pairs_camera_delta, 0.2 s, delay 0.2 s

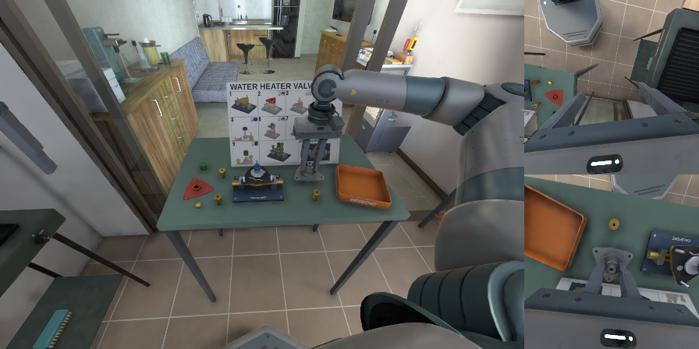R 157 -29 626, 0 74 68, -100 4 -4, 31. L -476 1 340, 0 74 68, -93 25 -28, 128. Camera 468, 0 -74 -68

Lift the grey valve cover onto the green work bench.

R: position x=+1 y=+22 z=+20 rotation rx=+0.1 ry=+0.0 rz=+0.0 grip=-10 | L: position x=+0 y=+0 z=+0 rotation rx=+0.1 ry=+0.0 rz=+0.0
